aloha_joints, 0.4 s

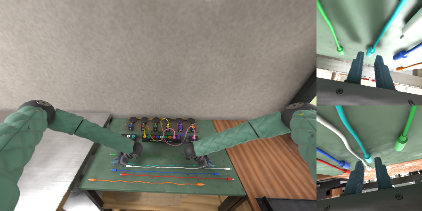R joints 83 37 -132 109 60 -97 -4, 590 -335 26, -1 -74 -67, 100 -1 0, 21. L joints 81 35 -130 109 60 -100 -3, 592 307 26, 1 74 -67, -100 0 0, 21. Torso joints 882. Base. Camera 153 2 812, 81 3 -58, 3 -100 0
[1.416, 0.615, -2.261, 1.903, 1.044, -1.740, -0.055, 0.19, 1.450, 0.644, -2.309, 1.911, 1.049, -1.697, -0.063, 0.19, 0.882, 0.000, 0.000, 0.000]

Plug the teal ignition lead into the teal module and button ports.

[1.407, 0.614, -2.263, 1.894, 1.036, -1.733, -0.056, 0.19, 1.444, 0.643, -2.306, 1.895, 1.043, -1.690, -0.074, 0.19, 0.881, 0.000, 0.000, -0.001]
